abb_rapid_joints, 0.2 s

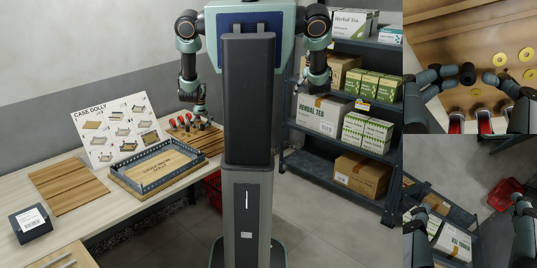R joints 20 10 90 10 -109 -90, 514 -300 221, 0 0 -100, 0 100 0, 126, tips 0 -75 146, 12 74 147, -12 74 147. L joints 9 6 69 6 -78 -61, 455 286 28, 0 0 -100, -52 85 0, 33, tips 0 26 129, 12 -24 131, -12 -25 131. Torso joints 917. Base. Camera -1275 -48 895, 87 17 -46, 16 -99 -6
T_ROB_R: MoveAbsJ [19.7,10.3,89.8,10.3,-109.4,-90.0], vmax, fine, tool0;
T_ROB_R: g_MoveTo 126.1;
T_ROB_R: Set_thumb [0.0,-74.9,145.6];
T_ROB_R: Set_index [11.5,73.7,146.7];
T_ROB_R: Set_middle [-11.5,73.7,146.7];
T_ROB_L: MoveAbsJ [9.3,6.0,68.9,6.1,-78.3,-61.0], vmax, fine, tool0;
T_ROB_L: g_MoveTo 33.2;
T_ROB_L: Set_thumb [0.0,25.9,129.2];
T_ROB_L: Set_index [11.5,-24.3,130.8];
T_ROB_L: Set_middle [-11.5,-24.6,130.8];
Set_torso [917.4];
Set_base [0.0,0.0,0.0];

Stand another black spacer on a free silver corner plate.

T_ROB_R: Set_index [11.5,73.6,146.8];
T_ROB_R: Set_middle [-11.5,73.6,146.8];
T_ROB_L: MoveAbsJ [9.3,6.0,68.7,6.1,-78.0,-61.0], vmax, fine, tool0;
T_ROB_L: g_MoveTo 33.0;
T_ROB_L: Set_thumb [0.0,25.8,129.3];
T_ROB_L: Set_index [11.5,-24.2,130.7];
T_ROB_L: Set_middle [-11.5,-24.7,130.7];
